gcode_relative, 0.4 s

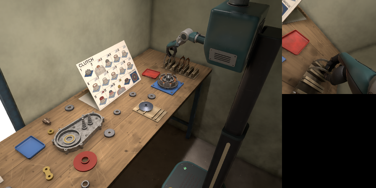R 516 -455 114, 0 -19 -98, 100 1 0, 11, tips 15 34 125, 23 60 126, 6 59 126, -10 40 66, -22 39 60. Base. Camera -135 881 861, 45 -65 -61, -81 -58 2

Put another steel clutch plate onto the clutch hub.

G91 G1 X0.0 Y0.0 Z0.0 A0.0 B0.0 C0.0 S0.0
M100 (thumb) 0.1 5.2 0.1
M100 (index) 0.1 -6.5 0.2
M100 (middle) 0.0 -6.3 0.1
